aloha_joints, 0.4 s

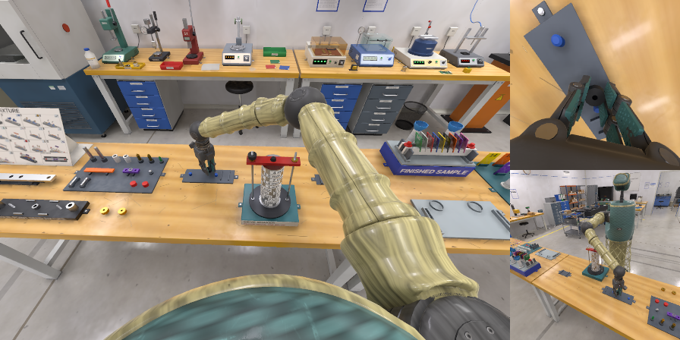R joints 94 11 56 67 -72 -61 22, 884 20 46, 0 1 -100, 48 -88 0, 26. Torso joints 716. Base. Head -15 46. Camera 128 -21 785, 67 -18 -72, -26 -97 0
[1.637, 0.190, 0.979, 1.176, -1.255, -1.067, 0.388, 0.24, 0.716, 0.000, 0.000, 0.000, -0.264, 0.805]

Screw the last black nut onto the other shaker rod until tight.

[1.745, 0.286, 1.008, 1.341, -1.259, -1.120, 0.188, 0.13, 0.712, 0.000, 0.000, 0.000, -0.264, 0.805]
